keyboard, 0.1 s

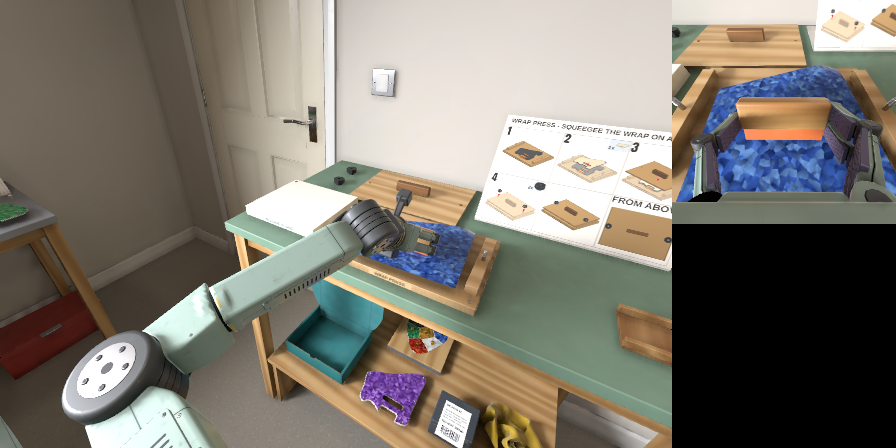R 168 389 586, 47 53 71, 83 0 -55, 99. Base. Head 34 31. Camera 454, 0 52 85, 100 0 0

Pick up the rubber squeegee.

> a7 s10 x10
